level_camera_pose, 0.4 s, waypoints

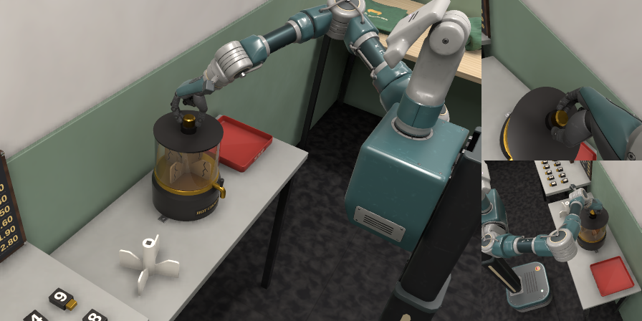R -58 765 1078, 2 100 -1, -93 2 37, 33, tips 15 22 124, 24 71 126, 6 71 126, -10 40 66, -22 39 60. Base. Camera 1054, 6 64 77, 99 -10 0
R485691520502600499407502537033t500500500i500500500m500500500r500500500l500500500 B500500500

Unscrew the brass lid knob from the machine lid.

R485691520501600499470501595033t500501501i500499500l500500501
